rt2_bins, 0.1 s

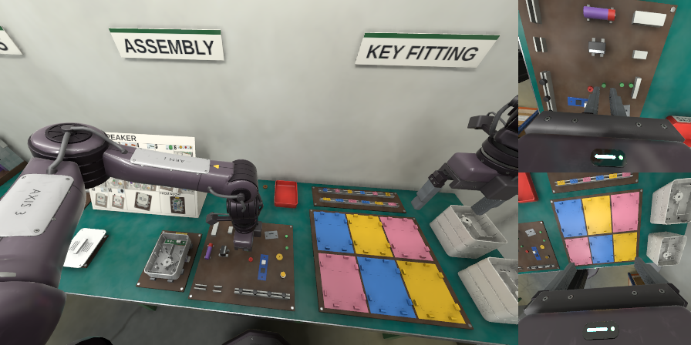R 413 -357 305, 0 0 -100, 0 -100 0, 110. L 403 74 49, 0 0 -100, 100 2 0, 18. Base. Camera 136 7 642, 70 8 -71, 11 -99 0

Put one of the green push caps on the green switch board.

0 128 128 128 128 128 128 0 128 128 122 128 128 128 213 128 128 128
